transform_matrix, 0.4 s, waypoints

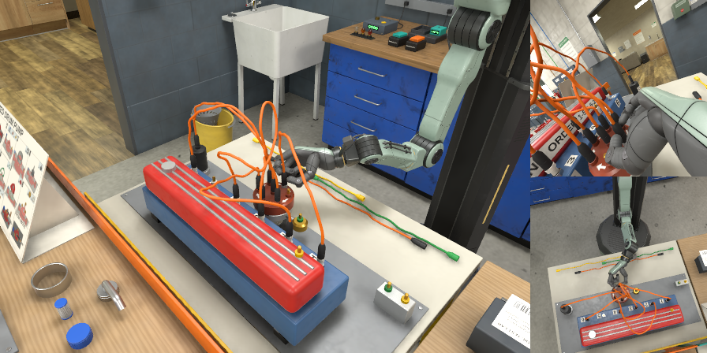R 709 139 941, 82 39 -42, 46 -89 7, 12, tips 24 34 128, 23 79 130, 8 52 83, -14 49 73. Base. Camera 982 1008 1618, -20 -78 -59, -97 25 -1
matrix: 0.343 0.458 0.820 0.709 0.245 -0.886 0.393 0.139 0.907 0.066 -0.416 0.941; gripper: 0.012; thumb: 0.024 0.034 0.128; index: 0.023 0.079 0.130; middle: 0.008 0.052 0.083; ring: -0.014 0.049 0.073
base: 0.000 0.000 0.000

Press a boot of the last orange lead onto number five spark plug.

matrix: 0.343 0.457 0.821 0.679 0.245 -0.887 0.392 0.130 0.907 0.067 -0.416 0.961; gripper: 0.011; thumb: 0.023 0.035 0.128; index: 0.023 0.078 0.130; middle: 0.008 0.052 0.089; ring: -0.014 0.049 0.079
